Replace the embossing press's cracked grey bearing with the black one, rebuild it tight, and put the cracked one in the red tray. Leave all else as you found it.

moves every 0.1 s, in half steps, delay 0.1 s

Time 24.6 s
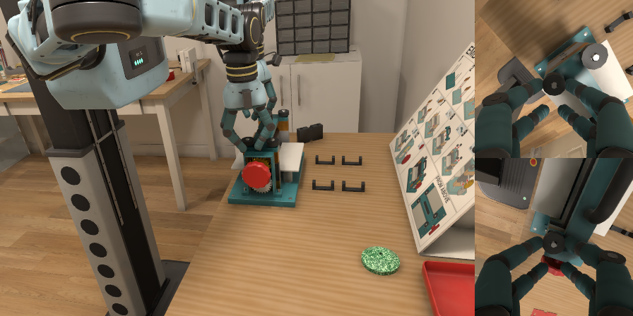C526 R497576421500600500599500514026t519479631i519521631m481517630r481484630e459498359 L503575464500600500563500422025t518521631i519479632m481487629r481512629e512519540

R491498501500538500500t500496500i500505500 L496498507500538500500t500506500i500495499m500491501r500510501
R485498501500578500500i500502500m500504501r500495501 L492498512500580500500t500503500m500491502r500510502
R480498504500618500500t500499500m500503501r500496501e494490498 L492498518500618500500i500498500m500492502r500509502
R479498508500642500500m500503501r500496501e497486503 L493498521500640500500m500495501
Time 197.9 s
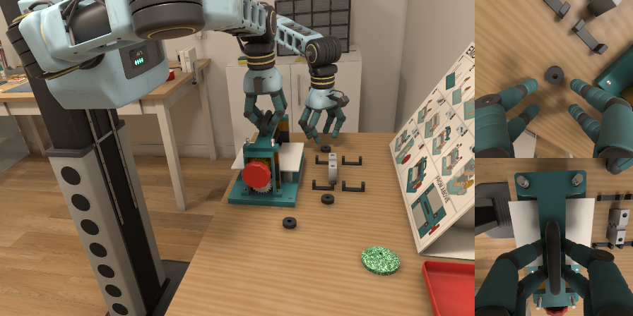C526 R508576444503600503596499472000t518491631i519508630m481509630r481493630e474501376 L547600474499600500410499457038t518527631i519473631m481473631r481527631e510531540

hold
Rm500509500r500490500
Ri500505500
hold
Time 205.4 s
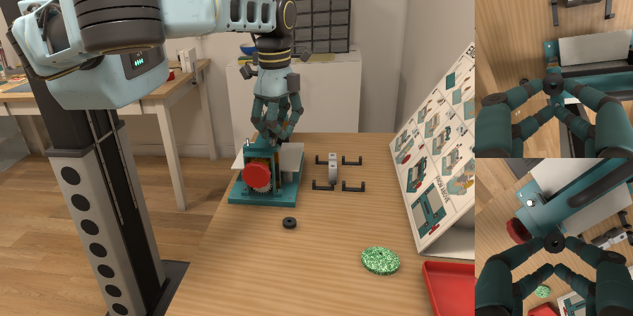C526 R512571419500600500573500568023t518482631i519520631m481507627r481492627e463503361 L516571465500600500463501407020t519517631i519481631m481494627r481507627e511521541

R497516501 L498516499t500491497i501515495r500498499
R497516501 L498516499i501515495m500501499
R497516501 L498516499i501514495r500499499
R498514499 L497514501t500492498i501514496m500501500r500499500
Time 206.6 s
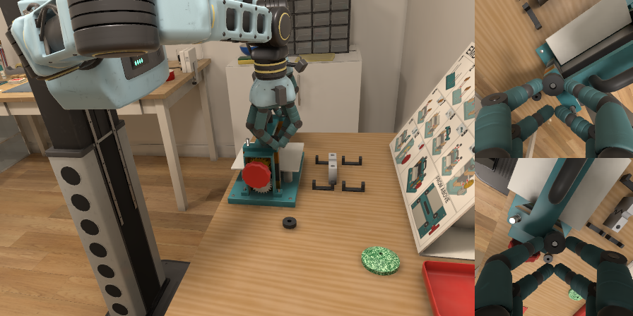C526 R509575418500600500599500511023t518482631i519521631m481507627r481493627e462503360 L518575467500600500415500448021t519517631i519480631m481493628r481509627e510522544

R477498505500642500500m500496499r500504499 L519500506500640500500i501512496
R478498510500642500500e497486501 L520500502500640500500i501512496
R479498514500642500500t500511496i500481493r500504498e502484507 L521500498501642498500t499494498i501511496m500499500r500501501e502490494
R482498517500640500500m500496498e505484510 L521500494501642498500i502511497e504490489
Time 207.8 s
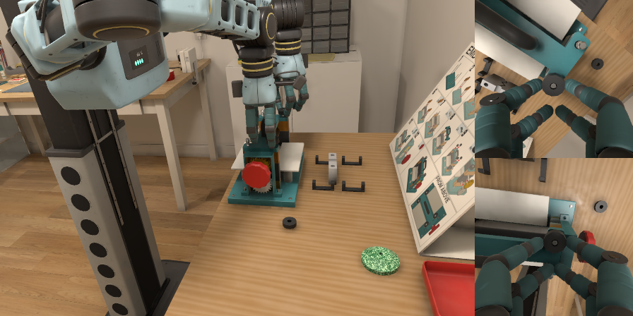C526 R504575423500600499486499401027t518480631i519523631m481508627r481492627e463498363 L525575465500600500469500595026t518521631i519479631m481490628r481511628e511520541

Rm500513503r500487503 Lt500505500i500493500m500487502r500511502
R505498497500478500500t500497500i500501499m500513503r500487503 L497498503500478500500t500503500i500498500m500488502r500510502
R513498492500442500500m500509502r500491502 L494498506500442500500m500492502r500507502
R519498487500402500500r500494501 L491498510500402500500
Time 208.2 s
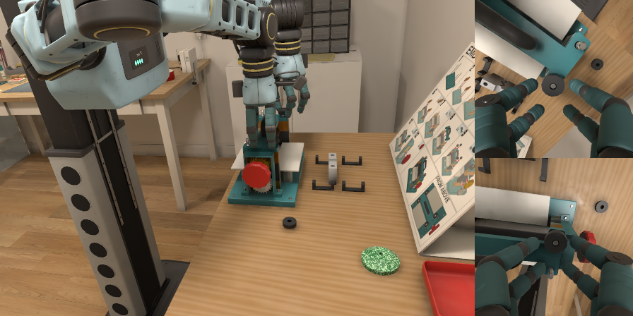C526 R505575423500600500496500400035t518475631i519526631m481521630r481479630e463499363 L524575465500600500460500592035t518525631i519474631m481478630r481522630e511520541

R515500486500372500500i500499500m500503501 L486500512500372500500r500503501
R509500486500354500500m500502501r500498501e498514493 L480500510500354500500
R503500484500344500500e493510489 L477500505500346500500m500499500
R502500480500342500500e493512489 L478500497500342500500
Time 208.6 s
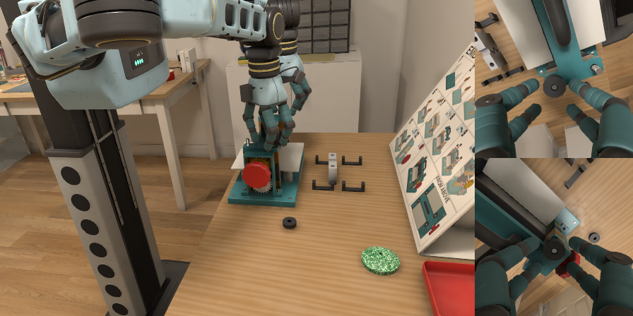C526 R507575421500600500565500424034t518475631i519525631m481524631r481475631e463501361 L522575467500600500408500540034t518525631i519475631m481476631r481524631e511521543

R507500479500340500500e493512489 L480500489500342500500
R514500483500340500500e499512496 L483498486500342500500
R519500493500340500500e506512502 L487498488500342500500
R518500502500346500500e510512507 L483498493500346500500
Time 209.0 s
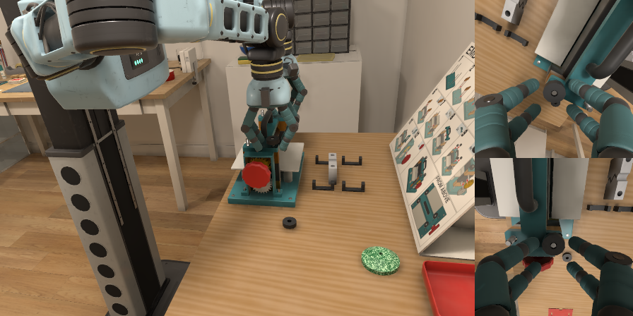C526 R509575418500600500600500502034t518475631i519525631m481525631r481475631e462503360 L519575465500600500410500456034t518525631i519475631m481475631r481525631e511522541

R517500507500356500500e513510511 L477500499500356500500
R512500508500386500500t500504500i500496500m500495500r500505500 L474500502500386500500t500495500i500504500m500505500r500495500
R508500507500428500500 L480500502500428500500
R503500503t500504500i500496500m500495500r500505500 Lt500495500
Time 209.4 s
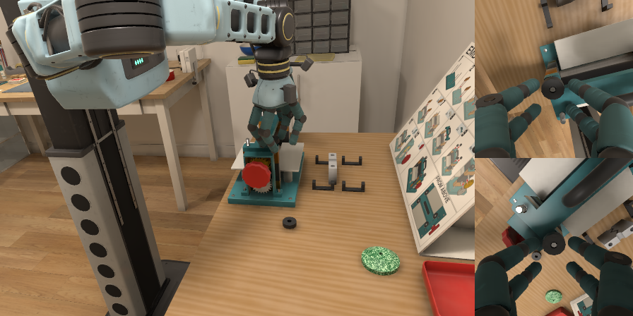C526 R512575419500600500577500564029t518478631i519523631m481522631r481478631e464504361 L516575465500600500458500409029t518522631i519477631m481478631r481522631e511522541

Rt500504500i500496500m500497500r500503500 L496498501t500496500i500504500m500504500r500497500
R496498499501518498500i500496499m500495499r500505499 L499498504500518500500t500498500i500502500r500497500
R491498495501558498500t500507498i500489497m500488496r500512496 L504498508500558500500t500493498i500509498m500510497r500490497
R485498493500600500500t500512495i500481493m500482492r500519492 L508498513500598500500t500489496i500517494m500516494r500483494
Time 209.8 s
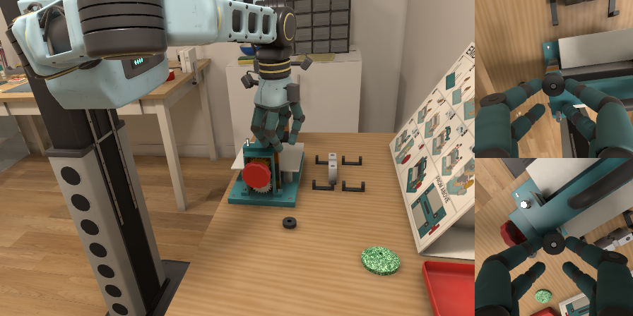C526 R512575419500600500580500561024t518480631i519520631m481516630r481484630e464504361 L516575465500600500454500411023t518519631i519480631m481482631r481517631e511522542

R479500493500630500500t500513495m500483492r500517492 L512500514500630500500t500488495i500518493m500517493r500483493
R476498496500648500500t500513496i500481493m500489496r500512495e491488495 L517498514500646500500t500490497i500515495m500510497r500491497
R475498500500654500500t501511497i500483494m500496499r500504499e491486495 L520498511500654500500t500493498i500511497m500500501r500500501
R475498505500658500500t501510497i500485495m500497500r500503500e496484501 L522498505498658499500t500495499i500508498m500496502r500504502
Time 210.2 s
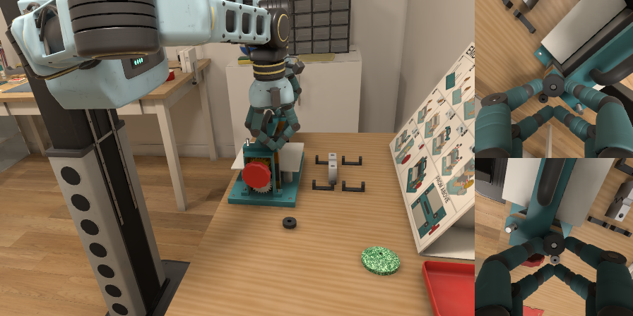C526 R509575418500600500599500490022t518481630i519519631m481506627r481494626e462503360 L519575468500600500406500466021t518518631i519481630m481493627r481507627e510522543

R476498509500660500500t500508498i500487496m500499500r500501500e497486501 L523498501498658499500t500496499i500506499m500495502r500505502
R479498514500660500500t500506498i500490497m500502501r500498501e501486504 L523498495498658499500t500497499i500504499m500494502r500506502
R482498517500660500500t500504499i500493498m500504502r500496502e504486508 L520498490501658498500i500503499m500495502r500505502
R487498521500654500500t500503499i500494498m500506502r500495502 L517498487501654498500t500497499m500495501r500504501
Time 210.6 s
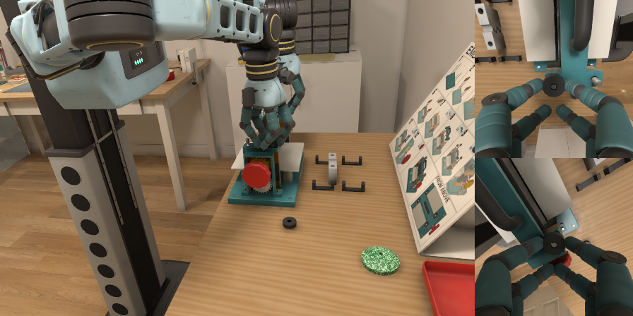C526 R505575420500600499556500417023t518481631i519520631m481508628r481492628e462501360 L522575467500600500414500550022t518519631i519481631m481488629r481512629e511521543

R491498520501644498500i500495499m500506502r500494502 L514498483501646498500t500497500i500502500r500503501
R495500517501614498500t500502499i500498499m500501500r500499500 L509500486500614500500t500499500i500501500m500499500r500501500
R496500511501572498500t500501500i500499500m500497499r500503499 L503500490500572500500t500499500i500501500m500502500r500498500
Rt500498500i500502500m500498499r500502499 Lt500502500i500498500m500501500r500500499
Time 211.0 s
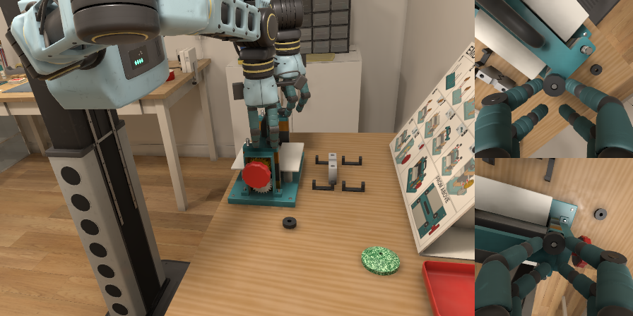C526 R505575423500600499492499400025t518480631i519521631m481512629r481489629e463499362 L524575465500600500465500593023t519520632i519480631m481485630r481514630e511520540

Rt500496500i500504500m500501499r500498499 Lt500504500i500496500m500498500r500503500
Rt500494500i500506500m500509501r500490501 Lt500506499i500493499m500492500r500509500
Rm500512502r500488502 Li500495500m500491501r500510501
Rt500499500i500501500m500511502r500489502 Lt500502500i500498500m500492501r500508501
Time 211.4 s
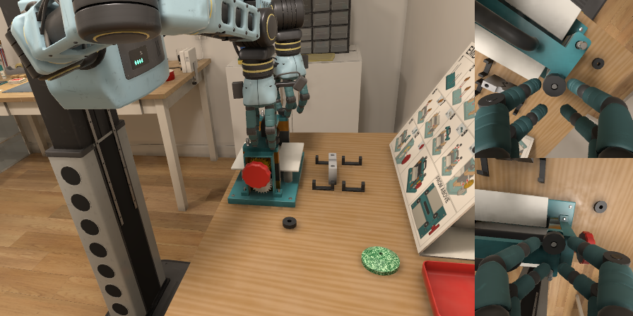C526 R505575423501600499486500401035t518475631i519526631m481516629r481483629e463499362 L525575465500600500469500595034t519525631i519475631m481481630r481520630e512520540

Rm500508502r500492502 Lm500495501r500505501
R498498499500494500500t500501500 L497498501500492500500
R508498496500462500500m500503501 L496498505500462500500m500498500
R515498492500422500500 L493498510500422500500
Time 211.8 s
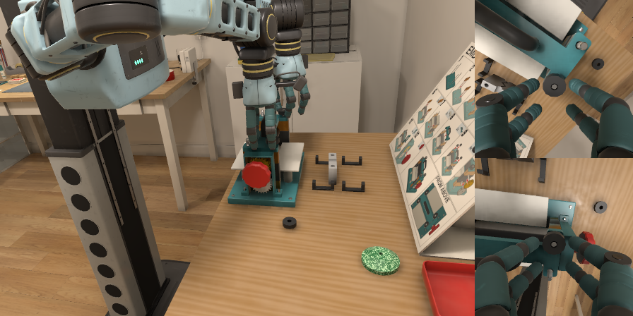C526 R505575423500600499491500400034t518475631i519525631m481524631r481476631e463499362 L524575465500600500464500593034t519525631i519475631m481476631r481524631e512520540

R518500491499384502500r500499500e504508501 L487498515500386500500m500499500
R512500489500360500500e501508498 L482500515500362500500
R504498487500348500500 L478500510500350500500
R502498482500344500500 L476500503500344500500e499502504
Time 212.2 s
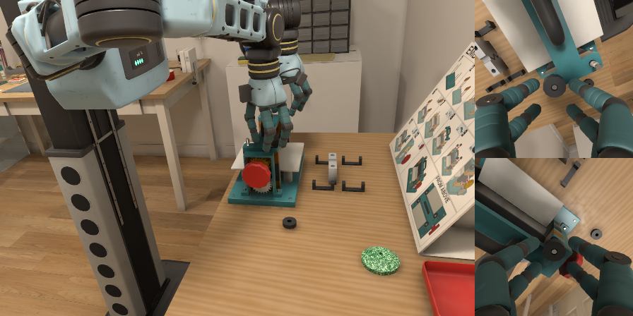C526 R507575421500600500557500418034t518475631i519525631m481525631r481475631e463501362 L522575467500600500413500550034t519525631i519475631m481475631r481524631e511521543

R504498480500342500500 L479498493500342500500e502500494
R511500480500342500500 L483498486500340500500e504500489
R516500488500340500500 L485498487500340500500
R520500496500342500500 L487500489500342500500
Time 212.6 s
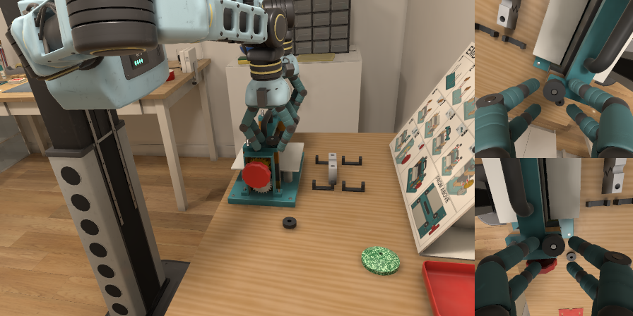C526 R509575418500600500600500491034t518475631i519525631m481525631r481475631e462503360 L520575465500600500406500465034t519525631i519475631m481475631r481524631e511521542

R518500504498350499500e513510511 L480500496500352500500
R517500507498366499500t500504500i500495500m500495500r500505500e515506513 L475500500500368500500t500494500i500505500m500504500r500495500
R510498507500406500500 L478498503500406500500
R504498506500448500500t500505500i500495500m500495500r500505500 Lt500494500m500504500
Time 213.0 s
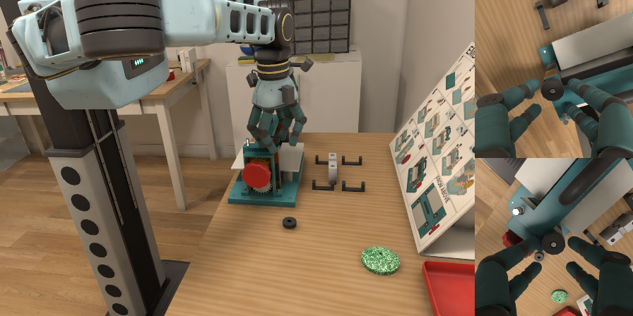C526 R512575419500600500579500561029t518478631i519522631m481522631r481478631e464504361 L517575465500600500454500411027t519521631i519478631m481478631r481522631e511522541

Rt500501500i500498500m500498500r500501500 Lt500498500i500501500m500501500r500499500
R497500501500500500500t500508498i500487496m500487496r500512496 L497500501500500500500t500493497i500509497m500509497r500491497
R492500498500538500500t500517494i500474489m500475489r500525489 L501500504500538500500t500487495i500518493m500518493r500482493
R487500494500578500500t500522490i500467482m500469483r500532483 L505500510500578500500t500485494i500522491m500521492r500479491
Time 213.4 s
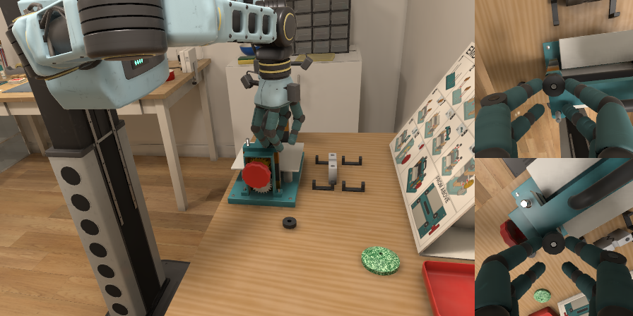C526 R512575419500600500576500565022t518480631i519519631m481511628r481488628e464505361 L516575465500600500458500409021t519518631i519481630m481485629r481514629e511522541

R482498492500618500500t500518492i500472486m500481490r500519490 L510498514500616500500t500487495i500520492m500514494r500486494
R477498495500640500500t500515494i500476490m500491496r500509496e487488489 L514498515500640500500t500489496i500517494m500505499r500496499
R475498498500652500500t500512497i500481493m500495499r500505499e491486495 L517498512500652500500t500491498i500513496m500500501r500501501
R473498504500656500500t500510498i500484495m500498500r500503500e492482498 L520498509498656499500t500493498i500510497m500497502r500503502
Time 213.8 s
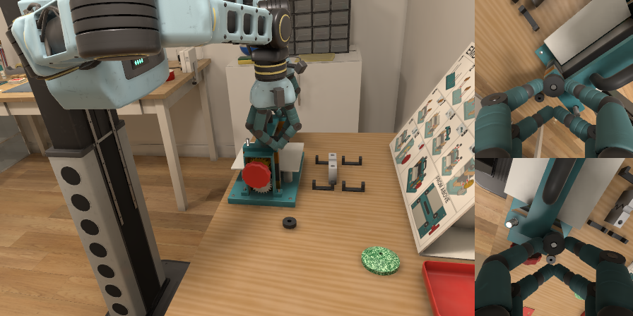C526 R509575418500600500600500501021t518481630i519519631m481506626r481494626e462503360 L518575467500600500410500457020t519518630i519481630m481493626r481506626e511522543

R476498509500660500500t500508498i500486495m500499500r500501500 L522498503498658499500t500495499i500508498m500495502r500505502
R477498514500660500500t500506498i500489496m500502501r500498501 L523498499500658500500t500496499i500506498m500493502r500506502
R482498517500660500500t500505499i500491498m500504502r500496502 L521498492501660498500t500497499i500505499m500493502r500506502
R485498520500658500500t500504499i500493498m500505502r500495502 L519498487501658498500t500497499i500503499m500494502r500506502
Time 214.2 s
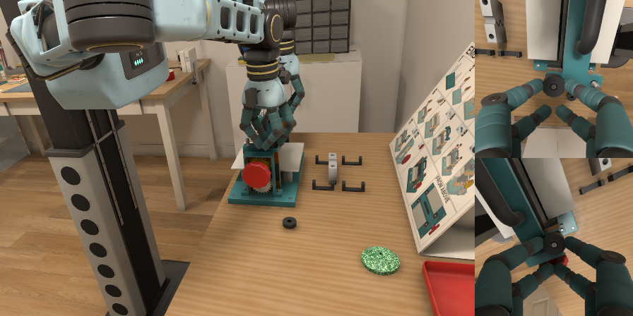C526 R506575420500600500564500424023t518481631i519520631m481508628r481492628e462501360 L522575467500600500409500541022t519519631i519481631m481487629r481512628e511521543

R489498520500650500500t500503499i500494498m500506502r500494502e510488514 L515498486499650497500t500498500i500503500m500495502
R494500519501634498500t500502500i500495499m500503501r500497501e508484513 L511498485498632499500i500502500m500498501r500502501
R496500513501594498500t500501500i500498500m500499500r500501500e507488511 L506500487500592500500t500499500i500501500m500501500r500499500
Rt500499500i500501500m500498499r500502499 Lt500501500i500499500m500502499r500499499
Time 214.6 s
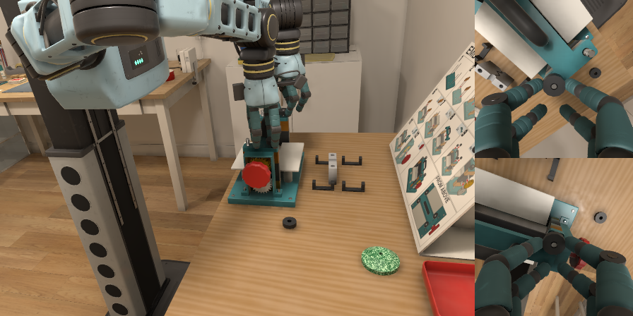C526 R505575423500600500495500400024t518480631i519520632m481512629r481488629e463499362 L524575465500600500461500592023t519520632i519480631m481484630r481515630e511521541

Rt500497500i500503500m500500499r500500499 L499500497500520500500t500503499i500497499m500499499r500501499
R499500502500500500500t500495500i500505500m500503500r500497500 L497498501500500500500t500505499i500495499m500496499r500504499
R507498498500462500500t500494499i500506499m500511501r500489501 L496498507500464500500t500505500i500495500m500493501r500508501
R515498492500422500500t500497500i500503500m500512502r500489502 L492498512500424500500t500503500i500497500m500493501r500508501
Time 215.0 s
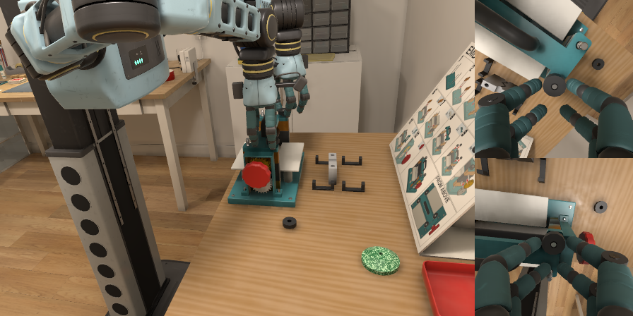C526 R505575423500600500491500400033t518475631i519525632m481514629r481486629e463499362 L524575465500600500465500594031t519524631i519476630m481481629r481518629e511521540

R516498490500384500500m500510502r500490502 L487500515500384500500i500499501m500494502r500507502
R512500489500360500500t500501500i500499500m500506501r500494501 L483500513500360500500m500496501e496502513
R504500487500348500500m500504501 L479500508500348500500e498500508
R502500482498344499500 L477498501500344500500e499500502
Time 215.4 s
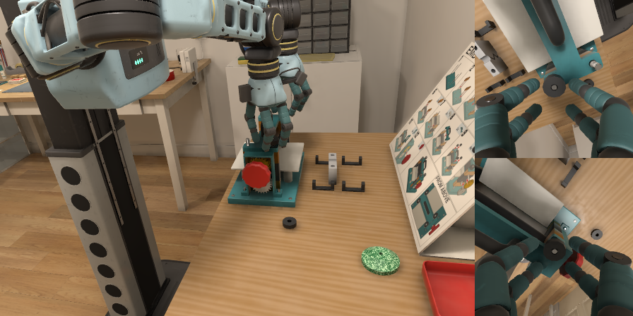C526 R507575421500600500557500418035t518475631i519525631m481523631r481476631e463501361 L522575467500600500413500550034t519525631i519475631m481476631r481524631e511521543

R505500478498342499500r500499500 L479498493500342500500m500499500e502502494
R511498480500340500500 L483498488500342500500
R516498488500340500500 L485500487500342500500
R518500497500342500500e508508507 L487500489500344500500
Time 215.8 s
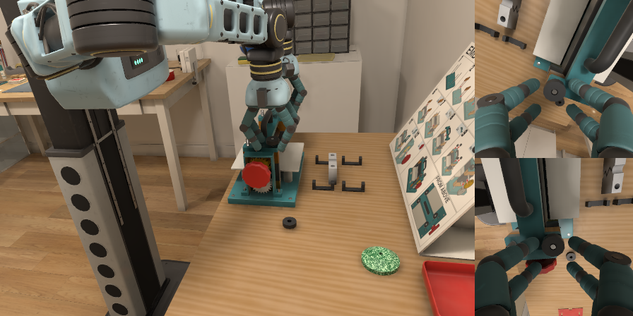C526 R509575418500600500600500491034t518475631i519525631m481525631r481476631e462504360 L520575465500600500406500466033t519525631i519475631m481475631r481524631e511521542

R518500504498352499500 L480500496500350500500
R517498507498366499500t501505500i500494500m500495500r500504500 L475498500499366502500t500495500i500506500m500505500r500495500
R510498507500406500500 L478498503499406502500
R504498506500446500500m500495500r500504500 L485498501500448500500t500495500
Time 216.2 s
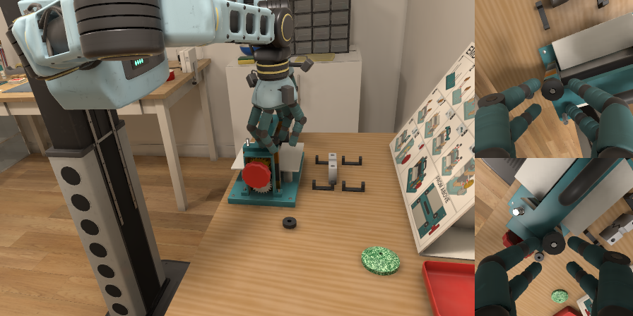C526 R512575419500600500579500561028t519478631i519522631m481522631r481478631e464505361 L517575465500600500455500411027t519522631i519478631m481478631r481522631e511523541

Rt500501500i500498499m500498499r500501500 Lt500498499i500505498m500504499r500496499
R498500499500500500500t500510497i500484494m500484494r500515495 L496500501500500500500t500491496i500517493m500515494r500485494
R493500496500540500500t500519492i500471486m500471486r500528487 L501500504500538500500t500485493i500526488m500524489r500476489
R487498494500580500500t500523490i500466482m500468483r500532483 L505500510500578500500t500484493i500527487m500523489r500477489
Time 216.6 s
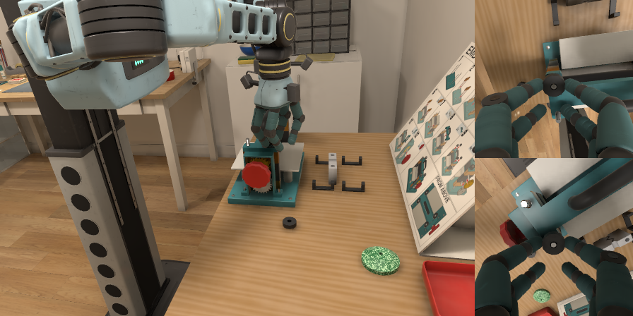C526 R512575419500600500576500565022t519481630i519518630m481509627r481490627e464505361 L516575465500600500459500409020t519518629i519482630m481490627r481509627e511523542

R481498494500618500500t500519491i500471485m500482490r500518490e488490490 L508498513500616500500t500485494m500514493r500486493
R477498495500640500500t500517494i500474488m500490495r500511495e490488493 L514498515500640500500t500485495i500526489m500510496r500490496
R475498498500652500500t500514495i500478491m500493497r500507497e491486495 L517498512498652499500t500486496i500524490m500509497r500491497
R473498504500656500500t500512497i500480493m500496499r500505499e493488496 L520498509498658499500t500487496i500523490m500507497r500493497
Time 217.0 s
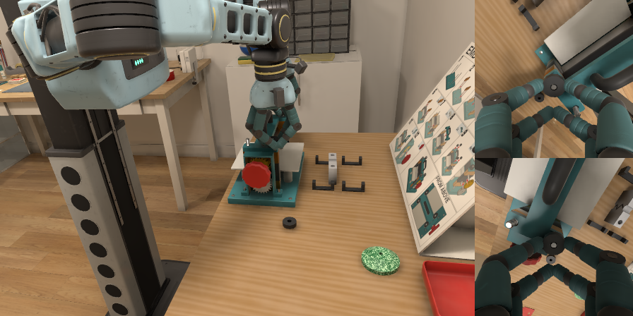C526 R509575418500600500600500501021t519481630i519518630m481505626r481493626e462503360 L518575467500600500410500456020t519518630i519482630m481494626r481506626e510522543

R476498509500658500500t500511497i500483494m500497500r500503500e496488499 L522498503499658497500t500488497i500521492m500506498r500494498
R477498514500660500500t500509498i500485495m500499500r500501500e499488502 L522498497501658498500t500491497i500517494m500502499r500498499
R482498517500660500500t500507498i500487496m500502501r500498501e504488508 L520498492501658498500t500493498i500513496m500498501r500502501
R485498520500658500500t500505498i500490497m500504501r500496501e507488511 L518498489501658498500t500495499i500510497m500496502r500504502
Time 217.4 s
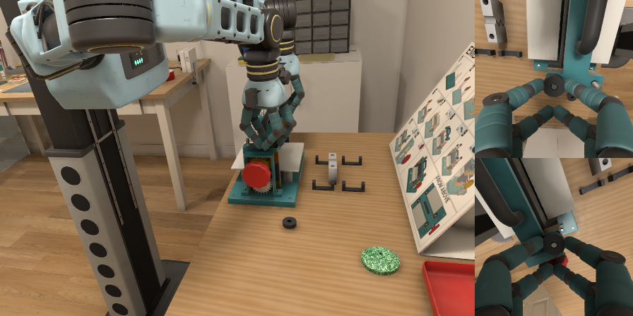C526 R506575420500600500564500424022t519481631i519519631m481506627r481492627e462501360 L522575467500600500409500541020t519519630i519482631m481493627r481507627e511521543

R489498522500650500500t500504499i500492498m500506502r500494502e509490511 L515498486500650500500t500497499i500507498m500494502r500506502
R494498519501634498500t500502500i500495499m500504502r500496502e510490514 L511498485500634500500t500498500i500505499
R495498515501594498500t500501500i500498500m500499500r500501500 L506498487500594500500t500499500i500502500m500500499r500500499
Rt500499500i500501500 Lt500501500i500499500m500503499r500498499
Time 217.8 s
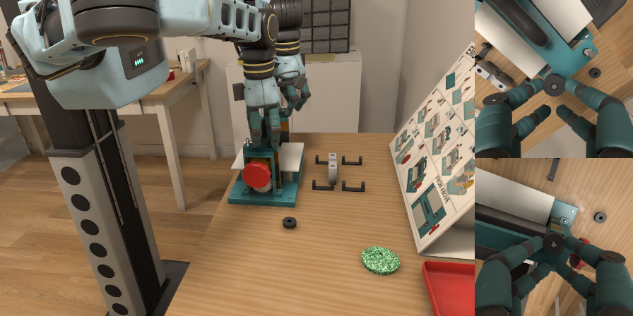C526 R505575422500600500495500400024t519480631i519520631m481511629r481488629e463499362 L524575465500600500461500592022t519520631i519481631m481488628r481511628e511520540

R497500503t500498500i500503500m500500499r500500499 Lt500502500i500497500m500501499r500499499
Rt500496499i500505499m500503499r500497499 L498500499t500504500i500495500m500497500r500503500
Rt500494499i500506499m500512501r500490501 Lt500506500i500494500m500489502r500511502
Rt500497500i500503499m500513502r500489502 Lt500504500i500496500m500488503r500512503
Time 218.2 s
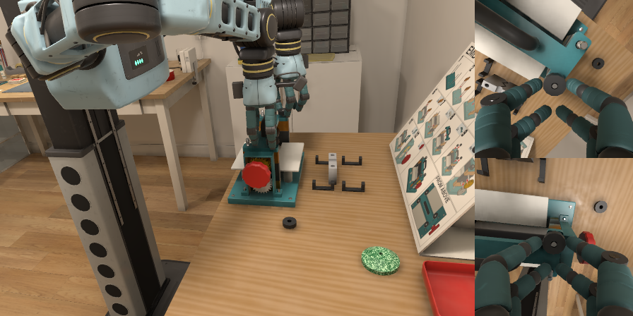C526 R505575423500600500486500401032t519476631i519524631m481512628r481487628e463499362 L525575465500600500469500595030t519524631i519477631m481487628r481513628e512520540

Ri500501500m500512503r500490503 Lt499501500m500489503r500511503
Rr500493502 Lm500493502r500507502
R503498499500480500500 L496498505500480500500
R512498495500442500500m500502501 L493498508500442500500r500503500
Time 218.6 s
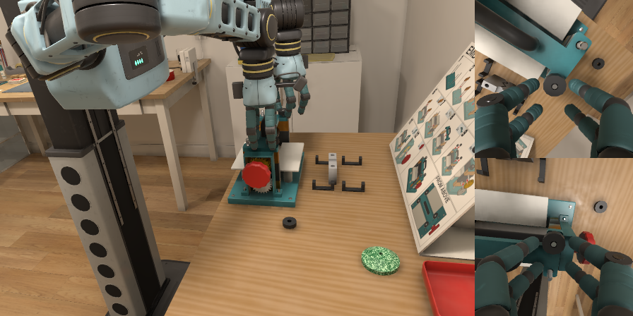C526 R505575423500600500488500401034t519475631i519525631m481523631r481477631e463499362 L524575465500600500467500595034t518525631i519475631m481477631r481523631e512520540

R518498491500402500500r500498500 L489498513500402500500m500498500r500502500
R514500490500370500500m500501500 L484500516500370500500
R508500488500354500500m500501500e497508495 L481500513500354500500
R503500484500346500500 L477500505500346500500e498500506
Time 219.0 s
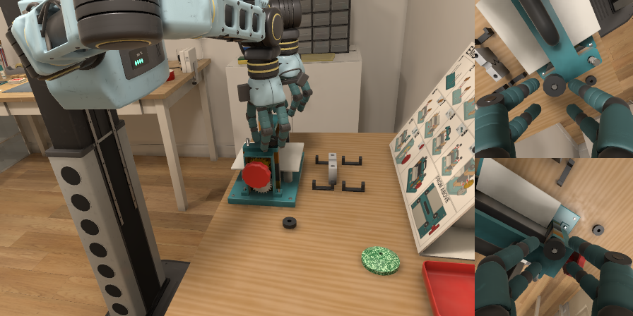C526 R507575421500600500548500412034t519475631i519525631m481524631r481475631e463502361 L523575467500600500419500559034t518525631i519475631m481475631r481525631e511521543

R502498480500342500500 L478500497500342500500
R507498479500340500500 L480498489500342500500
R512500483498340499500 L483500486500342500500
R519500493498342499500 L487498488500342500500
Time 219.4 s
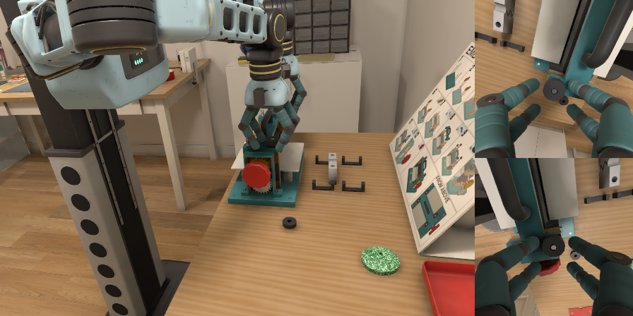C526 R508575418500600500598500480034t519475631i519525631m481525631r481475631e462503360 L520575466500600500403500476034t518525631i519475631m481475631r481525631e511521542

R518500502500346500500 L485500493500346500500
R518500508500356500500e515508513 L477500499500356500500
R514498509500384500500t500505500i500495500m500495500r500504500 L476500503500386500500t500495500i500506499m500504500r500496500
R508498507500428500500 L480498502500428500500
